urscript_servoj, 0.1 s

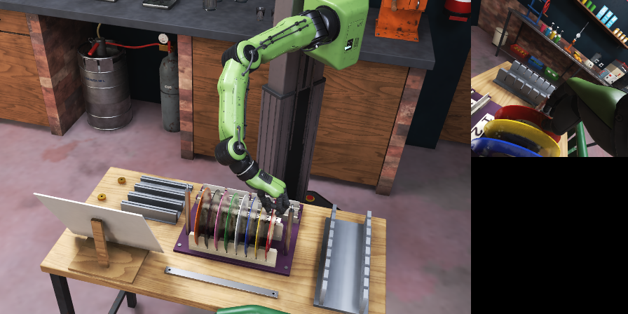R joints -47 98 58 54 72, 397 -597 974, 12 6 -99, 82 55 14, 13, tips 16 33 124, 23 60 125, 6 60 125, -10 40 66. Torso joints 750. Base. Camera 1116 -1383 1956, -60 53 -60, 64 77 4
servoj([-0.8184, 1.7048, 1.0197, 0.9457, 1.2608])
rq_move(221)
set_thumb([0.016, 0.033, 0.124])
set_index([0.023, 0.060, 0.125])
set_middle([0.006, 0.060, 0.125])
set_ring([-0.010, 0.040, 0.066])
set_torso([0.750])
set_base([0.000, 0.000, 0.0000])

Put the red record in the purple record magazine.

servoj([-0.8194, 1.7030, 1.0223, 0.9429, 1.2582])
rq_move(219)
set_thumb([0.015, 0.033, 0.124])
set_torso([0.774])
set_base([0.000, 0.000, 0.0002])
